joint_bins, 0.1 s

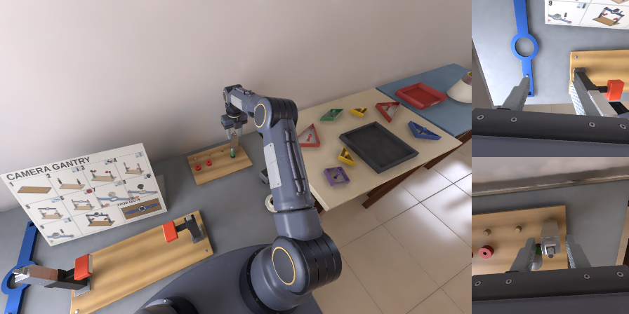R joints 6 63 -4 46 -18 69 -1, 653 -294 100, 0 -1 -100, -1 -100 1, 45. L joints 22 15 -15 85 -13 69 -40, 389 503 262, 0 -1 -100, -12 -99 0, 62. Torso joints 501. Base. Camera 43 -30 759, 57 -25 -78, -41 -91 0

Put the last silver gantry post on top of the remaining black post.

129 130 128 128 128 126 128 105 128 128 128 128 128 128 128 143 128 128 128 128
